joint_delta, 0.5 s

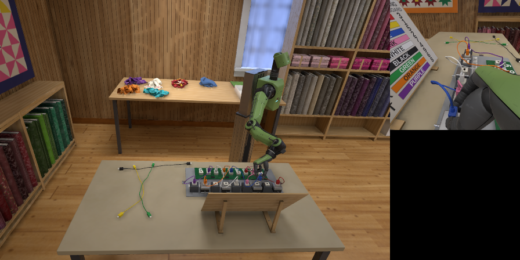R joints 28 56 61 -87 122, 436 -748 942, 36 -43 -83, -74 -67 2, 5, tips 14 33 124, 16 61 125, 7 45 63, -10 43 56. Torso joints 677. Base. Camera 862 -1809 1801, -59 66 -47, 72 69 6

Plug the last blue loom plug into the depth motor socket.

R497503474526505495t501512496i502488496m500500500r500500500 B500500500
